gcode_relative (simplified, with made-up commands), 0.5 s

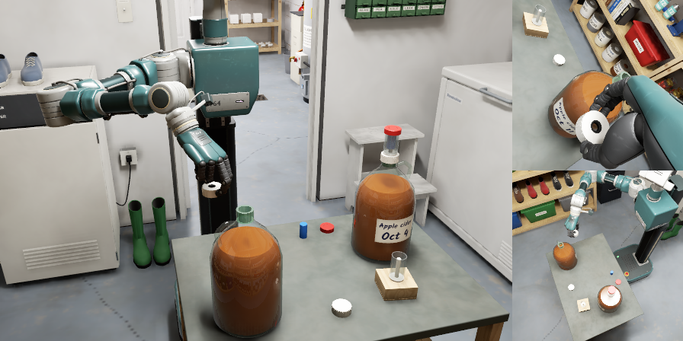R 537 -97 287, 0 0 -100, 78 63 0, 39, tips 15 18 124, 24 72 125, 6 72 125, -10 43 56, -22 42 51. Base. Camera 1525 -220 792, -88 20 -43, 23 97 -1

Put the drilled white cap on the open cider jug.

G91 G1 X92.8 Y-0.7 Z47.4 A0.1 B0.0 C-7.7 S23.8
